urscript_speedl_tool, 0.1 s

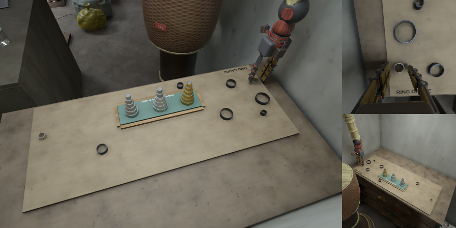R 384 582 600, 0 100 0, -96 0 -28, 46. Camera 635, 2 83 56, 100 -3 0

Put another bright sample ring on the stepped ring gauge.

speedl(in_tool([0.002, -0.003, 0.033, 0.00, 0.00, 0.00]), a=5)
rq_move(165)
